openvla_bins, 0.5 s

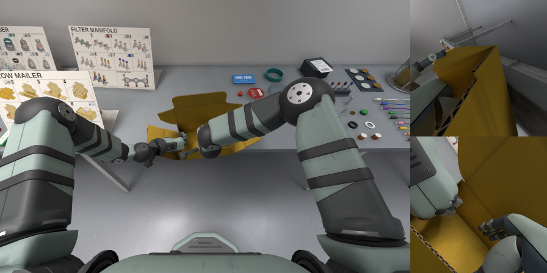R -13 22 715, -2 43 90, -12 -90 42, 81, tips 14 -10 103, 17 88 105, 4 90 105, -11 90 102. L -106 8 753, 8 -41 91, -99 -14 3, 0, tips 14 -36 104, 18 -46 106, 3 -43 104, -11 -39 102. Base. Head 0 55. Camera 1466, 0 -57 -82

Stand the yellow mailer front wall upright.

143 126 90 128 126 126 255 126 127 129 128 128 128 128 128 128 128 128 128 128 128 128 128 128 128 0 128 128 128 128 128 128 128 128 128 128 128 128 128 128 128 128 128
